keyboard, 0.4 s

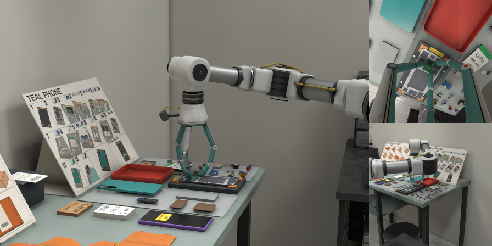R 24 449 1557, 0 100 2, 32 -2 95, 35, tips 0 -23 198, 22 12 199, -21 11 199. Base. Camera 476, 0 19 98, 100 0 0

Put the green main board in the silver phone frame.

> r5 z9 thumb 0 -2 1 middle -2 1 0
